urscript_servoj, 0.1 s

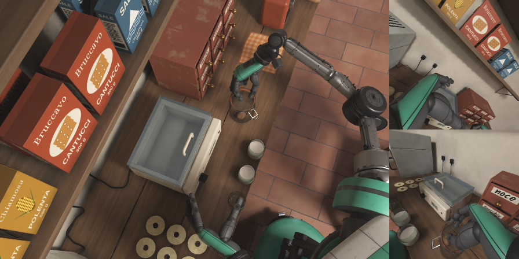R joints 42 73 -20 71 113 -86 -27, 471 -458 163, -21 42 -88, 89 45 0, 19, tips 15 30 124, 24 64 125, 6 64 125, -10 40 66, -21 39 60. L joints 53 13 -31 140 23 -88 115, 413 -51 412, 29 -94 -17, -95 -30 5, 96, tips 15 12 123, 21 -106 124, 4 -106 125, -13 -107 122, -28 -104 102. Torso joints 269. Camera 334 79 1305, 21 -29 -93, -92 -39 -8
servoj([0.7360, 1.2751, -0.3413, 1.2358, 1.9735, -1.5056, -0.4739]) # right
rq_move(204) # right
set_thumb([0.015, 0.030, 0.124]) # right
set_index([0.024, 0.064, 0.125]) # right
set_middle([0.006, 0.064, 0.125]) # right
set_ring([-0.010, 0.040, 0.066]) # right
set_little([-0.021, 0.039, 0.060]) # right
servoj([0.9259, 0.2205, -0.5394, 2.4452, 0.4007, -1.5343, 2.0018]) # left
rq_move(0) # left
set_thumb([0.015, 0.012, 0.123]) # left
set_index([0.021, -0.106, 0.124]) # left
set_middle([0.004, -0.106, 0.125]) # left
set_ring([-0.013, -0.107, 0.122]) # left
set_little([-0.028, -0.104, 0.102]) # left
set_torso([0.269])

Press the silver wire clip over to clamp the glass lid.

servoj([0.7343, 1.2763, -0.3403, 1.2368, 1.9751, -1.5045, -0.4745]) # right
rq_move(189) # right
set_thumb([0.015, 0.026, 0.125]) # right
set_index([0.025, 0.070, 0.126]) # right
set_middle([0.006, 0.066, 0.125]) # right
set_ring([-0.010, 0.040, 0.067]) # right
